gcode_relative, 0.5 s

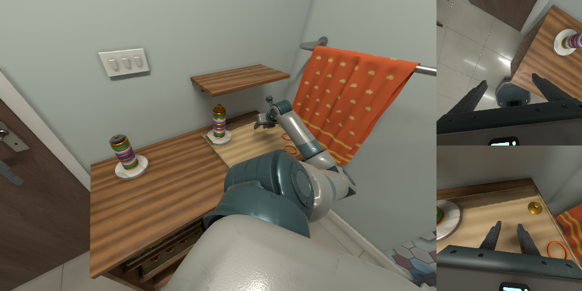R 170 -889 72, 34 -54 -77, -85 -52 0, 46. L 602 -27 306, 0 0 -100, 0 -100 0, 128. Base. Head -66 41. Camera 87 -80 604, 30 -69 -66, -92 -40 0

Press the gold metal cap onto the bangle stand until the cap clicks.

T1 G91 G1 X-19.0 Y-115.1 Z-4.6 A0.0 B0.1 C-12.8 S45.5
